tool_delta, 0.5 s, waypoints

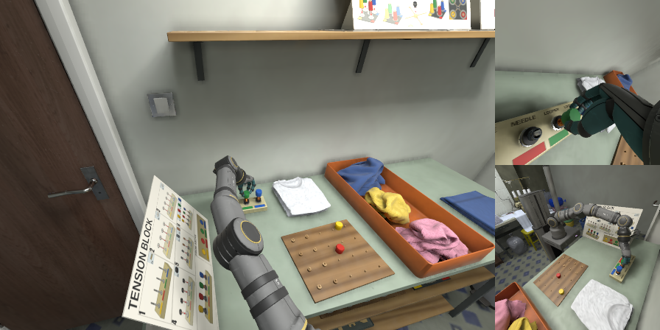R -5 588 667, 0 100 0, 72 0 69, 20, tips 12 22 104, 20 55 106, 5 56 105. Base. Camera 1481, 0 56 83, 100 0 0

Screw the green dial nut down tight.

R499499500500500515485t502515496i499492498m500493497 B500500500
